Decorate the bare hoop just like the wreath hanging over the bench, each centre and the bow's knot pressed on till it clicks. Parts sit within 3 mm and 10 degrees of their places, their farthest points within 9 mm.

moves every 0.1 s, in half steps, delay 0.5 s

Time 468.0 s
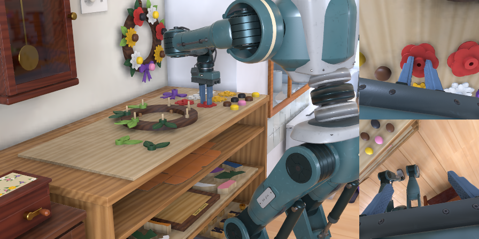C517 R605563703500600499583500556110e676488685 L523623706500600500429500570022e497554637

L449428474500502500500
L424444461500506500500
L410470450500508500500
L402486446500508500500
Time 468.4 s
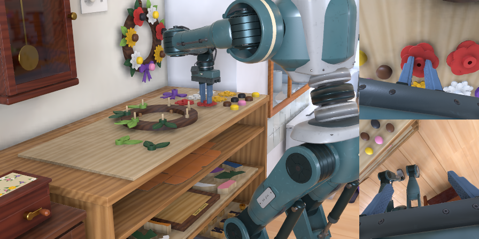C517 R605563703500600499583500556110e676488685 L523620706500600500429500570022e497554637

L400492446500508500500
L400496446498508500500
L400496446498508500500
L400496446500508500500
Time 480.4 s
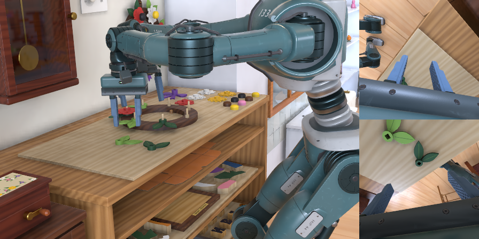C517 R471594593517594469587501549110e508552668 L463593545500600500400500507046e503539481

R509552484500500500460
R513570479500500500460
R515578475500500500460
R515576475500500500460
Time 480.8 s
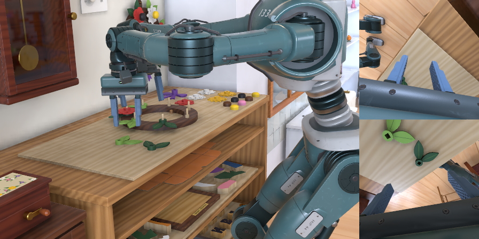C517 R471594593517594470587500549110e508552668 L463593545500600500400500507046e503539481

R511558482
R508538490
R502518496
R500506498
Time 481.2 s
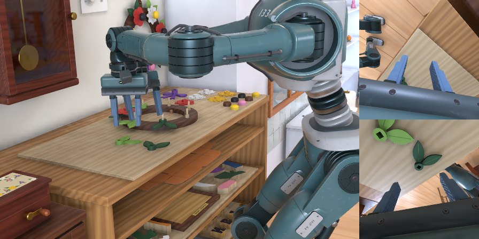C517 R473606589517594470587500549075e509557666 L463593545500600500400500507046e503539481

hold
hold
R504518494
R505536488500500498500
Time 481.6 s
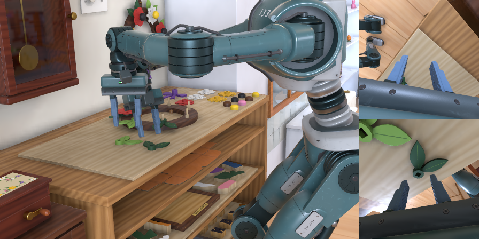C517 R476617586517594470587500549040e509563664 L463593545500600500400500507046e503539481

R505538488
R504526492
R504512496
R502504498
hold
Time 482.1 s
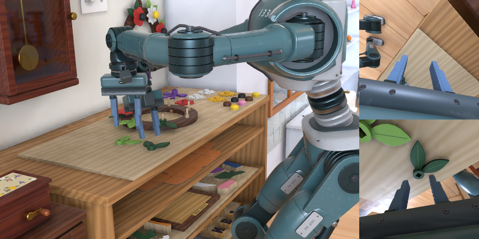C517 R476618585517594470587500549040e509564663 L463593545500600500400500507046e503539481

R500500500500500500460
hold
hold
hold
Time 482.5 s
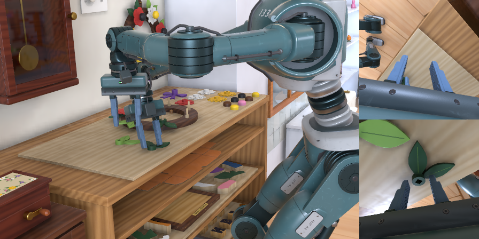C517 R477624583518594470587499549040e510567661 L463593545500600500400500507046e503539481

hold
hold
hold
hold
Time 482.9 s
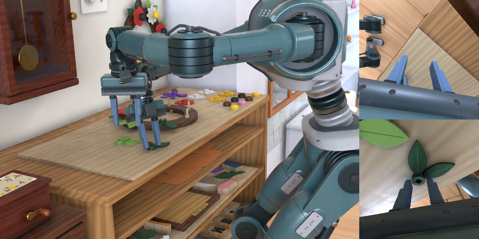C517 R477624583518594470587499549026e510567661 L463593545500600500400500507046e503539481

R496482508
R495462518
R498440540500504500500
R503432562500512500500
R516444583500522500500
R526464595500530500500e550476598
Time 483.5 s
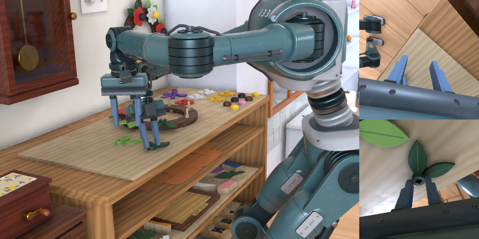C517 R477624583518594470587499549025e510567661 L463593545500600500400500507046e503539481

R534484601500534500500
R536492603500538498500
R538496602500538498500
R538496602500538498500
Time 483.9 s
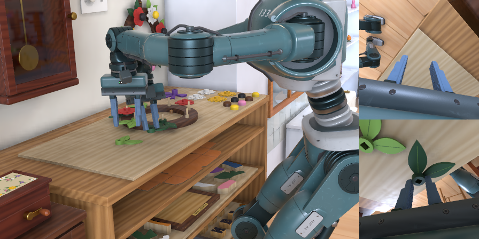C517 R476611594515594469590500543025e511562669 L463593544500600500400500507046e503539481

R538496602500538500500
R536496603500538500500
R536496603500538500500
R536496603500538498500
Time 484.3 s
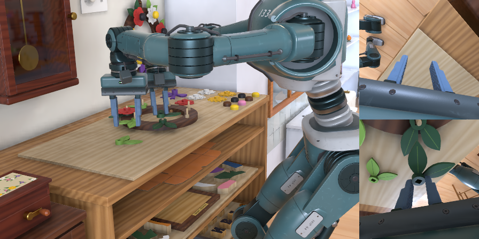C517 R484608615507594466598500518025e525558690 L463593545500600500400500507046e503540481

R538496602500538498500
R538498602500534500500
R536498603500526500500
R536502599502518500500
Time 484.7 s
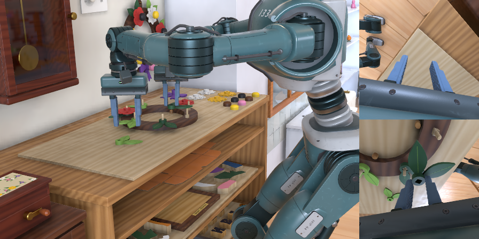C517 R492607637497594466600500490025e545554706 L463593545500600500400500507046e503540481

R527510573502510498500
R518516543
R507512520500500500500
hold
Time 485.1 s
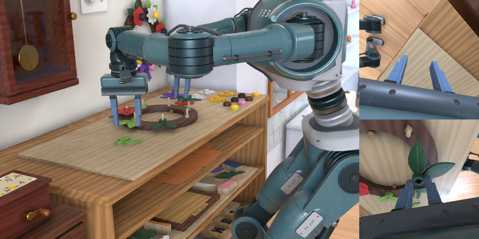C517 R500606659488594467594499465025e568547714 L463593545500600500400500507046e503540481

R500500500
hold
hold
R500506500
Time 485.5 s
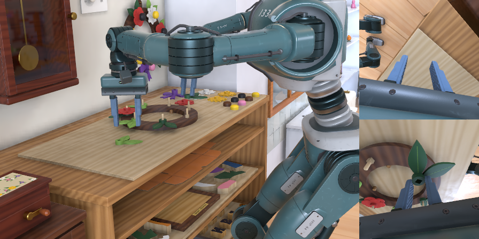C517 R505608673487594469591499459025e581541715 L463593545500600500400500507046e503540481

R502514500
R502530500
R500540500
R500546502
R500542500
R500526500
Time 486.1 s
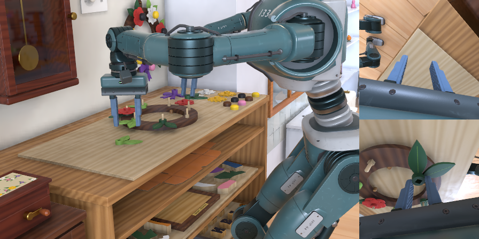C517 R505608673487594469591499459025e582541715 L463593545500600500400500507046e503540481

hold
hold
R500502500500502500510
R500502500500502500507
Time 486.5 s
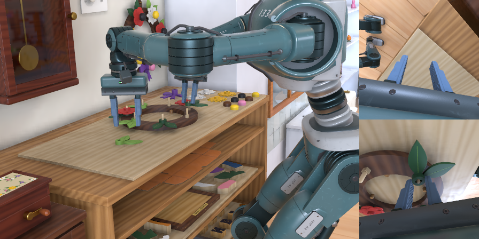C517 R505616673487594469591499459025e580542715 L463593545500600500400500507046e503540481

hold
hold
R502498500500500500507
R502482500
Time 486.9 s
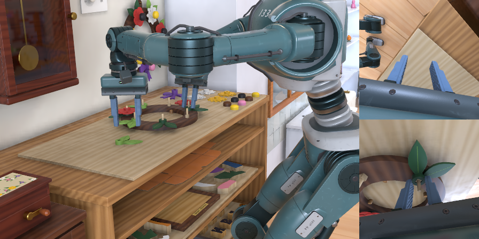C517 R505619673487594469591499459024e579543715 L463593545500600500400500507046e503540481

R500460502
R504434508504498498500
R513418519506496498500
R526432543510494496500
R537460564512494493500
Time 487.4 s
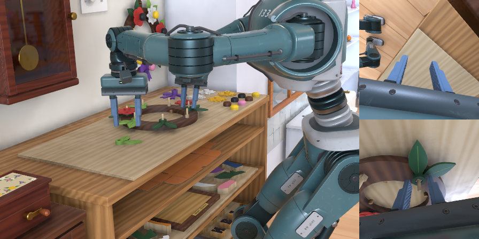C517 R505619673487594469591499458036e580543715 L463593545500600500400500507046e503540481

R546492582516492493500e546484496
R552516592518492493500
R554528596518492493500
R556534598520492491500
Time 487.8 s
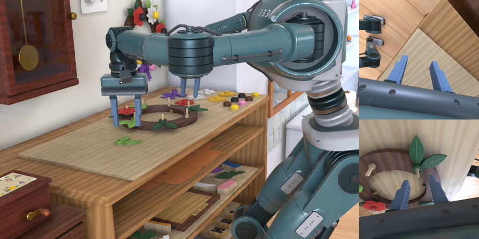C517 R507607675488595471591499459038e583539715 L463593545500600500400500507046e503540481

R554532598520490493500
R554532596520490493500
R554534594516494495500
R550536586512496497500
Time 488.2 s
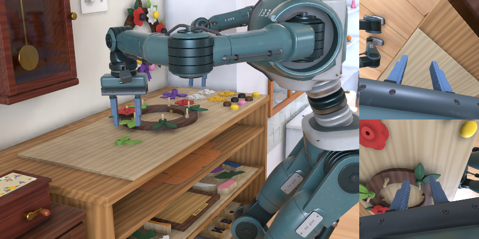C517 R516603691493598481593500464038e593535714 L463593545500600500400500507046e503539481

R537534564508498498500
R522528537
R509516516
R502506504
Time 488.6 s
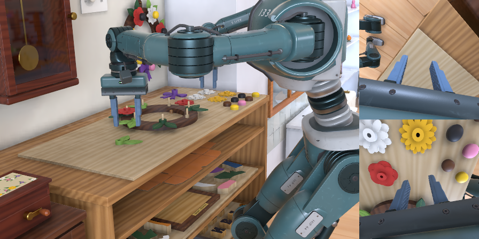C517 R528610712499600494596499471038e600531712 L463593545500600500400500507046e503539481

hold
hold
R498516500
R498530500500498500500
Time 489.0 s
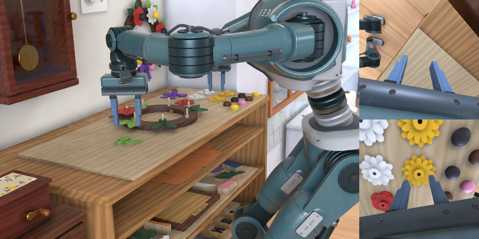C517 R536617726501600500596499472038e602529711 L463593545500600500400500507046e503539481

R500534502
R502524502
R500514500
hold
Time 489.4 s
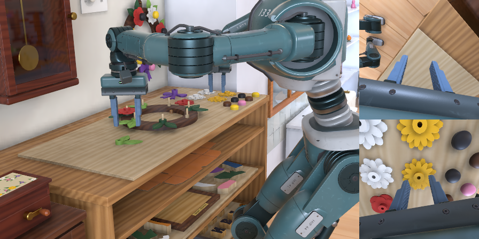C517 R536618726501600500596499472038e601529711 L463593545500600500400500507046e503539481

R500500500
R502498500500500500462
hold
R500500500
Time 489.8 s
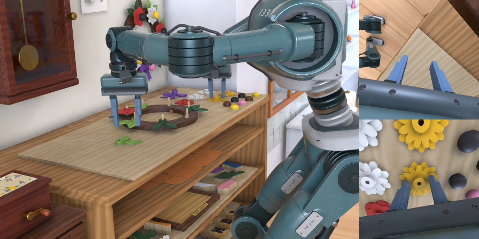C517 R536624726501600500596499473038e599531712 L463593545500600500400500507046e503539481

hold
hold
hold
hold
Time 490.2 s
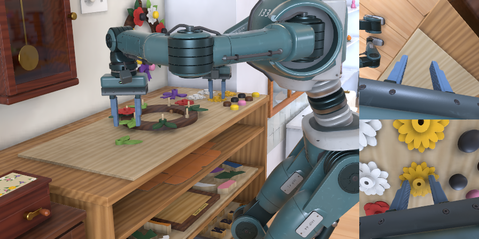C517 R536624726501600500596499473033e599531712 L463593545500600500400500507046e503539481

hold
R498482498
R494462494
R477448475500502500500e510502498
R458444454
R441458434500504500500
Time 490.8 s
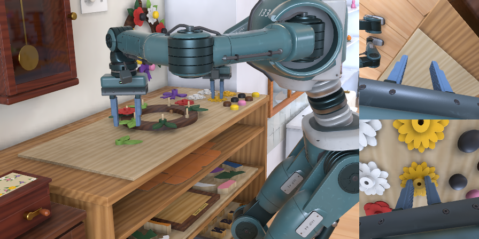C517 R536624726501600500596499473023e599531712 L463593545500600500400500507046e503539481

R431474425500506500500
R427486421500508500500
R426488419498510500500
R426490419500510500500
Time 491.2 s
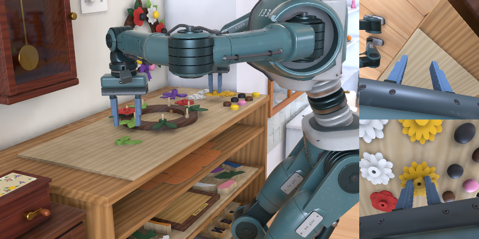C517 R533616723501600500596499472023e600530711 L463593545500600500400500507046e503539481

R424490419500510500500
R424490419500510500500
R427490421500510502500
R427490421500510502500
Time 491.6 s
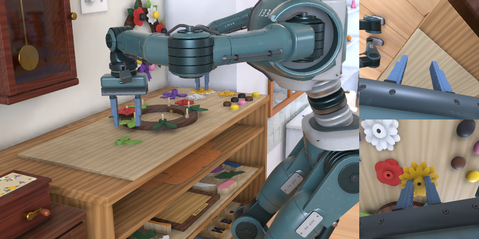C517 R518611707501600500595499468023e592535714 L463593545500600500400500507046e503539481

R427490421500510500500e403528478
R426490419500510500500
R426490419500510500500
R426490419500510500500
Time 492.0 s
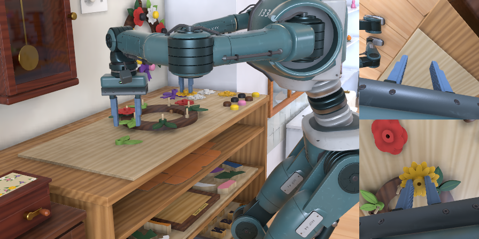C517 R502608690501600500592499461023e575544715 L463593545500600500400500507046e503539481

R427490421500508502500
R427490421500508502500
R427492421500508500500
R429500423500506500500
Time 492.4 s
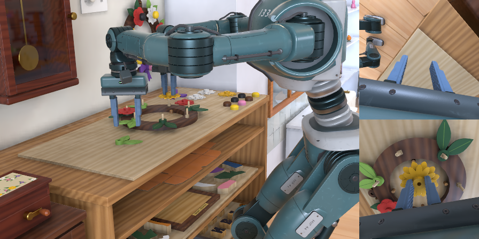C517 R487606673501600500589499454023e554550710 L463593545500600500400500507046e503539481

R435510429
R456522454
R479528477
R494520494
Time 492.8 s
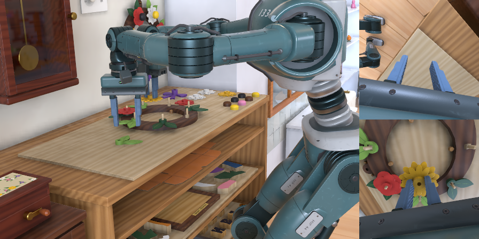C517 R471604656501600500586499448023e535554700 L463593545500600500400500507046e503539481

hold
hold
hold
hold
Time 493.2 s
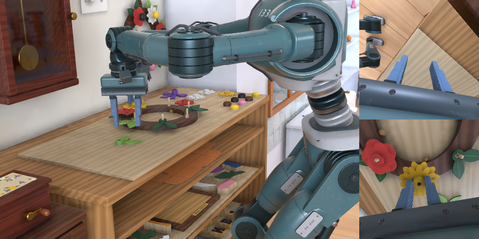C517 R459607643501600501585499447023e521556686 L463593544500600500400500507046e503539481

R502506500500502500500
R502514500
R502524502
R500528502
R500532500
R500530500
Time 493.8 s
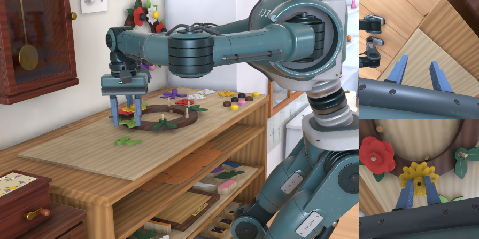C517 R459609643501600501585500447023e520557686 L463593545500600500400500507046e503539481

R500518500
R500506500
hold
hold
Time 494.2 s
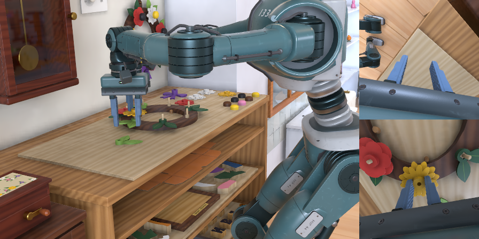C517 R459613643501600500584499446023e521559686 L463593545500600500400500507046e503539481

R500502500500500498510
R500502500500500498506
hold
hold
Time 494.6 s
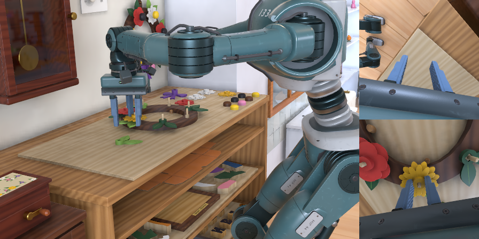C517 R459617643501600501584500446023e521560685 L463593545500600500400500507046e503539481

R500492498500500500511
R500474498
R497460482
R492458460
R487472430
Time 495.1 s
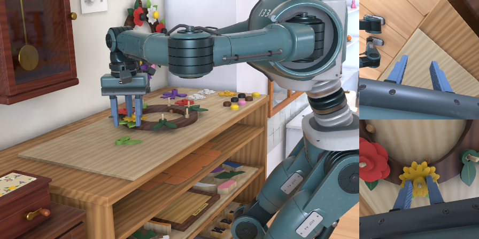C517 R459617643502600501584499446029e521560685 L463593545500600500400500507046e503539481

R482492409
R480508397500500502500
R478518395
R478522395
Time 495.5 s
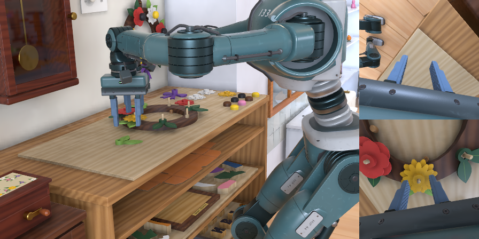C517 R459613642502600501584499446040e520559685 L463593545500600500400500507046e503539481

R480526397498500500500
R482526415
R488526444
R495520472
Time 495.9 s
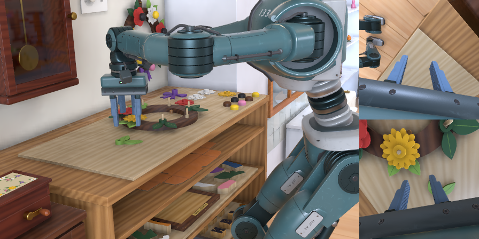C517 R456610624501600501584499446040e512558673 L463593545500600500400500507046e503539481

hold
R500504498
hold
hold
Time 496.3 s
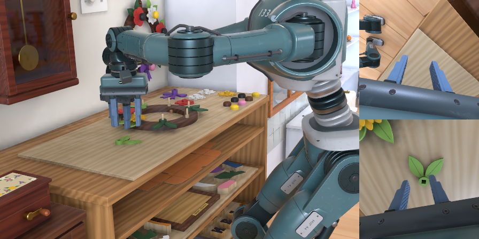C517 R451615603501600500584499446040e505560655 L463593544500600500400500507046e503539481

R500516500
R498532502
R500536502
R500526500
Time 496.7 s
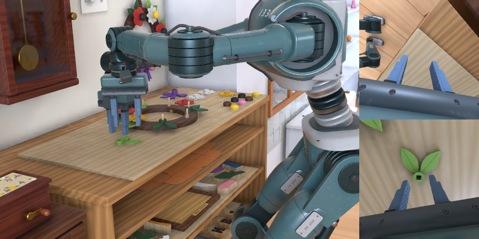C517 R451618599501600500584499446040e505561651 L463593545500600500400500507046e503539481

R500514500
hold
hold
R500500500500500500460
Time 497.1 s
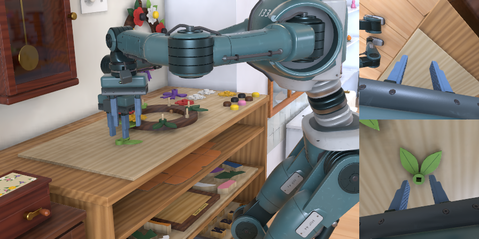C517 R451622599501600500584499446040e505562650 L463593545500600500400500507046e503539481

hold
hold
hold
hold
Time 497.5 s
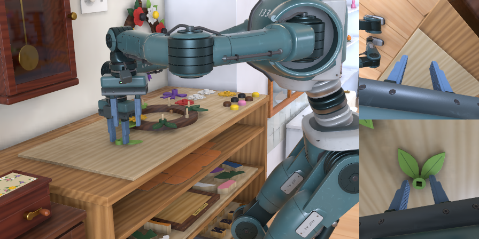C517 R451625599501600500584499446040e506564650 L463593545500600500400500507046e503539481

hold
hold
hold
R500482500
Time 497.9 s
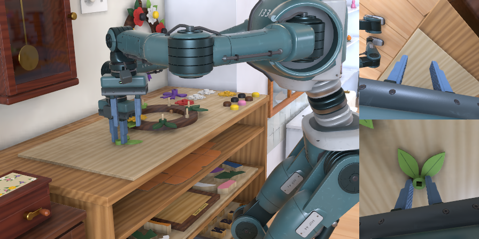C517 R451625599501600500584499446025e506564650 L463593545500600500400500507046e503539481

R502462504
R509440522500498500500
R518432543500494500500
R527442569500490500500
R536466587500486500500
R540484596500482498500
R540492598502480498500
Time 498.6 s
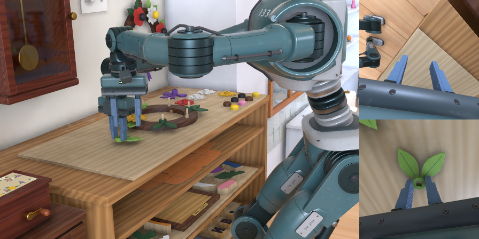C517 R451621600501600500584499446025e505562651 L463593544500600500400500507046e503539481

R540496598502478498500
R540498598500478498500
R540498598500478500500
R540496598500478500500
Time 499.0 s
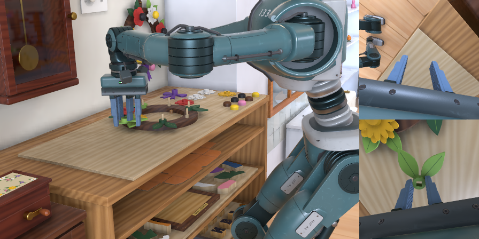C517 R456610613500600500588500452025e509558667 L463593545500600500400500507046e503539481

R540496598500480498500
R538496598500480498500
R538496598500478500500
R540496598502478500500
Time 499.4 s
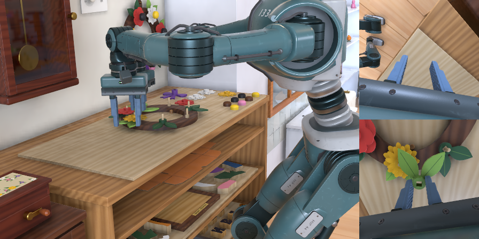C517 R465608634501600500594499466025e520557685 L463593544500600500400500507046e503539481

R540496598502480500500
R540496598500482498500
R538500596500486498500
R536504591500492500500
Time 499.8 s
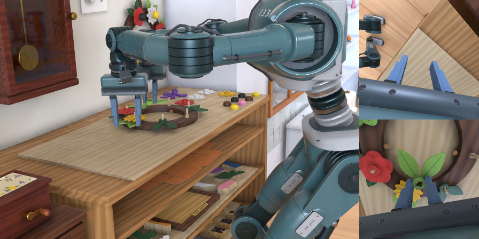C517 R473608655501600500598499481025e534554699 L463593545500600500400500507046e503539481

R527510567
R516514539
R507512516
hold
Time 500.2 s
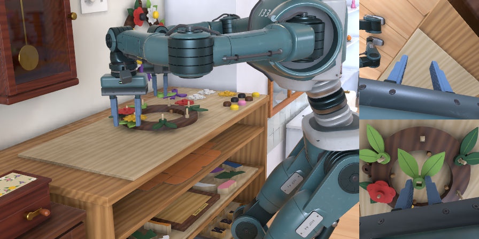C517 R482607676501600500600499496025e549551708 L463593545500600500400500507046e503539481

hold
hold
R498506500
R498514502
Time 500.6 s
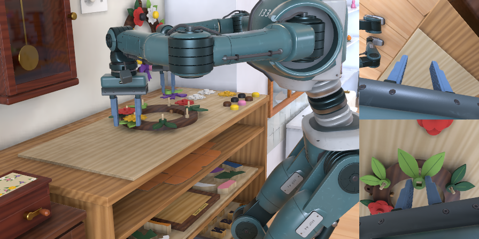C517 R487608690501600500600499500025e559549712 L463593545500600500400500507046e503539481

R500530502
R500540500
R500546500
R500542500
R500526500
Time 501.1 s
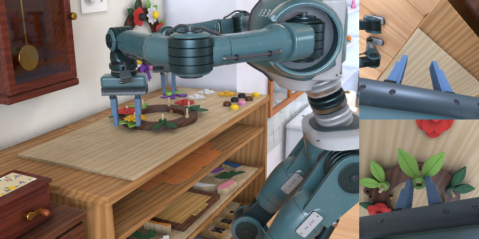C517 R488609691501600500600499500025e559549712 L463593545500600500400500507046e503539481

hold
hold
hold
R500500500500500500510
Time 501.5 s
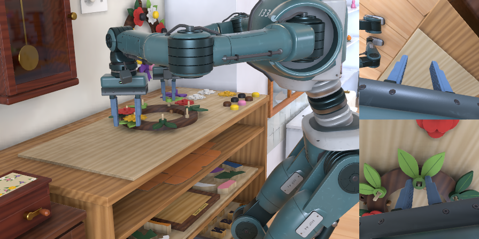C517 R488617691501600500600499500025e559551712 L463593545500600500400500507046e503539481

R500500500500500500506
hold
hold
R500492500500500500507
R500474500
